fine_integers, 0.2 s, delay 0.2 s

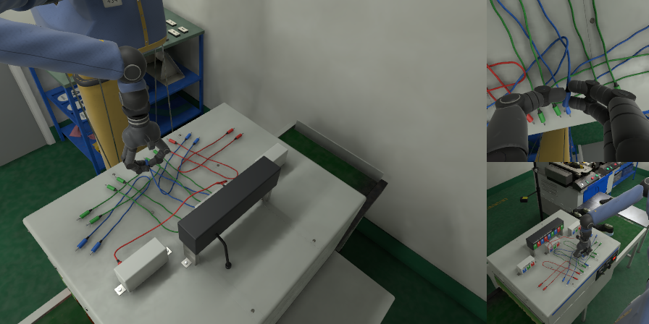R 651 -309 58, 10 -5 -99, -27 -96 2, 2, tips 0 -15 158, 15 9 160, -15 11 160. Base. Camera 1302 -661 887, -40 54 -74, 73 68 9
65127,-30940,5768,30734,-4246,1610,237,0,-1453,15799,1517,938,15986,-1517,1130,16015,0,0,0

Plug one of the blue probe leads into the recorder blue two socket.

70177,-28319,8991,26435,-14645,524,0,0,386,14550,1517,-571,15061,-1517,-534,15029,-2,-1,-4
